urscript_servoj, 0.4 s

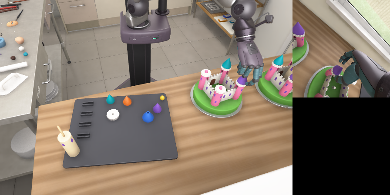R joints -44 39 -14 68 -8 40 28, 617 366 157, -1 0 -100, 98 21 -1, 46, tips 15 16 124, 23 77 125, 6 78 125, -10 39 65, -21 39 59. Torso joints 658. Camera 1131 -51 678, -65 5 -76, 9 100 -1
servoj([-0.7685, 0.6853, -0.2431, 1.1857, -0.1364, 0.6958, 0.4925])
rq_move(132)
set_thumb([0.015, 0.016, 0.124])
set_index([0.023, 0.077, 0.125])
set_middle([0.006, 0.078, 0.125])
set_ring([-0.010, 0.039, 0.065])
set_little([-0.021, 0.039, 0.059])
set_torso([0.658])

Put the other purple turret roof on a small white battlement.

servoj([-0.6541, 0.5615, -0.2094, 1.2907, -0.1008, 0.6882, 0.3578])
rq_move(131)
set_thumb([0.015, 0.015, 0.124])
set_middle([0.006, 0.078, 0.126])
set_ring([-0.010, 0.040, 0.065])
